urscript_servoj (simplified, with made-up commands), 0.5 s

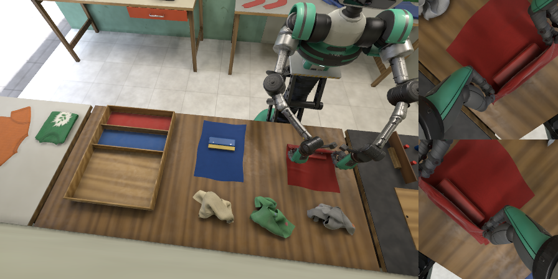R joints 61 16 -62 57 64 -92 25, 490 -93 44, -72 -4 -69, 68 16 -72, 0, tips 15 41 124, 24 51 126, 5 50 125, -13 47 121, -27 49 110. L joints 71 20 -81 55 81 -84 27, 498 101 47, -72 3 -70, -68 16 71, 0, tips 16 -32 123, 21 -45 124, 6 -43 123, -13 -47 122, -28 -49 109. Torso joints 312. Base. Camera 976 -518 962, -47 -5 -88, -12 99 1
right: servoj([1.0653, 0.2847, -1.0865, 0.9882, 1.1094, -1.6100, 0.4449])
right: rq_move(255)
right: set_thumb([0.015, 0.041, 0.124])
right: set_index([0.024, 0.051, 0.126])
right: set_middle([0.005, 0.050, 0.125])
right: set_ring([-0.013, 0.047, 0.121])
right: set_little([-0.027, 0.049, 0.110])
left: servoj([1.2401, 0.3423, -1.4223, 0.9642, 1.4144, -1.4645, 0.4650])
left: rq_move(255)
left: set_thumb([0.016, -0.032, 0.123])
left: set_index([0.021, -0.045, 0.124])
left: set_middle([0.006, -0.043, 0.123])
left: set_ring([-0.013, -0.047, 0.122])
left: set_little([-0.028, -0.049, 0.109])
set_torso([0.312])
set_base([0.000, 0.000, 0.0000])

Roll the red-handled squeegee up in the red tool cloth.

right: servoj([1.0700, 0.2617, -1.0897, 0.9386, 1.1037, -1.5926, 0.4221])
right: set_thumb([0.018, 0.070, 0.110])
right: set_index([0.019, 0.033, 0.118])
right: set_middle([0.005, 0.043, 0.121])
right: set_ring([-0.013, 0.048, 0.121])
left: servoj([1.2357, 0.3134, -1.4225, 0.9105, 1.4109, -1.4544, 0.4406])
left: set_thumb([0.018, -0.056, 0.113])
left: set_index([0.019, -0.030, 0.116])
left: set_middle([0.005, -0.039, 0.120])
left: set_little([-0.027, -0.049, 0.109])
set_base([0.000, 0.000, 0.0001])
